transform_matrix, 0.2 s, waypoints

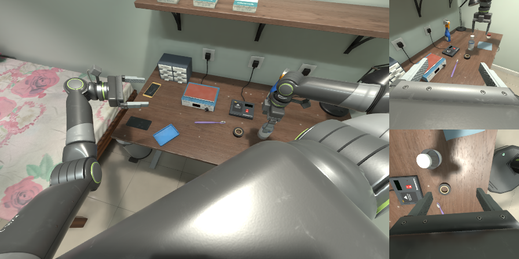R 301 -506 222, -1 1 -100, -73 69 1, 94. L 598 -80 350, -21 -93 -29, -96 25 -12, 110. Camera 116 -38 776, 46 -26 -85, -49 -87 0
right matrix: -0.686 -0.727 -0.011 0.301 -0.727 0.686 0.006 -0.506 0.003 0.012 -1.000 0.222; gripper: 0.094
left matrix: -0.184 -0.960 -0.210 0.598 -0.256 0.253 -0.933 -0.080 0.949 -0.118 -0.293 0.350; gripper: 0.110

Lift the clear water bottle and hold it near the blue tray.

right matrix: -0.786 -0.618 -0.004 0.307 -0.618 0.786 0.004 -0.550 0.000 0.006 -1.000 0.217; gripper: 0.090
left matrix: -0.185 -0.960 -0.210 0.599 -0.255 0.253 -0.933 -0.080 0.949 -0.119 -0.292 0.350
